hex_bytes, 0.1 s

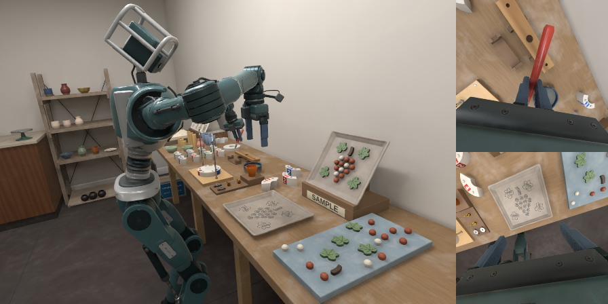R 80 215 892, 0 100 0, 31 0 -95, 110. L 36 365 1546, 25 95 16, 89 -17 -42, 13. Base. Camera 528, -2 27 96, 100 8 0

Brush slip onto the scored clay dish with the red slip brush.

8008008008008008000008187DE82980D7DA795FFF800800800
